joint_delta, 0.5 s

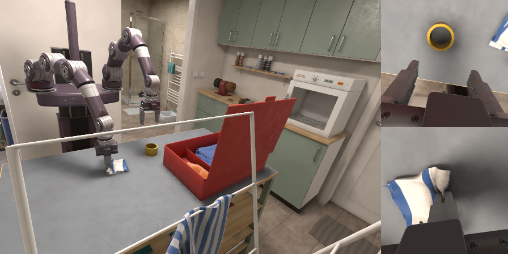R joints -23 69 12 63 4 34 33, 526 14 869, 2 5 -100, -23 -97 -5, 3. L joints 11 28 19 96 0 37 -10, 458 262 1045, -1 -1 -100, 1 -100 1, 80. Torso joints 819. Base. Camera 1372 -227 1462, -70 61 -38, 61 78 13

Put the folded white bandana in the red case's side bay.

R486481486500480541532497 L500500500500500499500500 B500500500
